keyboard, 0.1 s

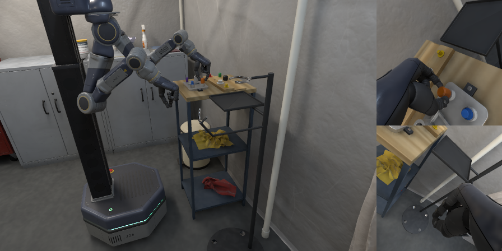R -93 358 912, 0 100 0, 95 0 30, 0, tips 14 38 123, 19 49 125, 6 44 68, -10 41 61, -21 40 55. L 65 327 1197, 0 100 0, -99 0 17, 10, tips 15 -28 124, 15 -61 125, 7 -45 63, -10 -43 56, -22 -41 51. Base. Camera 1231, -2 45 89, 100 4 0

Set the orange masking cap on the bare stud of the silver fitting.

L> a1 r3 z3 thumb 0 2 0 index 0 -2 0
